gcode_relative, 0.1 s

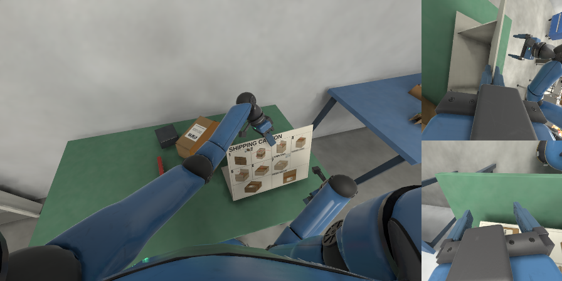R 297 -499 103, 14 -22 -97, -32 91 -25, 94. L 500 -303 262, -33 -57 -75, -85 -16 50, 7. Base. Camera 105 -6 818, 61 -4 -79, -7 -100 0

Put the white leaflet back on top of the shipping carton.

T2 G91 G1 X0.6 Y1.2 Z-6.2 A0.1 B-0.1 C-0.3 S0.5
